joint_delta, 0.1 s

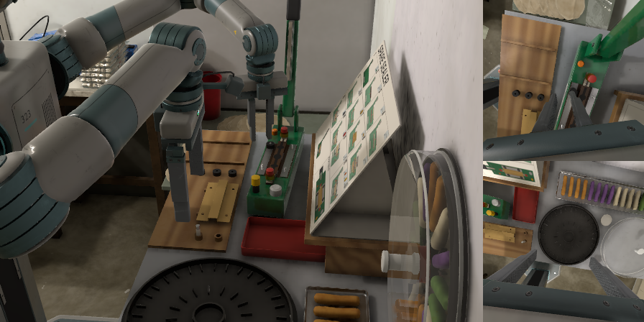R joints 118 47 -89 114 -64 101 -110, 496 -232 292, 0 0 -100, 0 -100 0, 128. L joints 111 49 -114 108 -79 79 -18, 576 290 109, -1 0 -100, 96 29 -1, 31. Torso joints 663. Base. Camera 689 -1047 870, -10 84 -53, 99 10 -3

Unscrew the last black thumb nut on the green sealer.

R500500500500501500500500 L484489504456492500405500
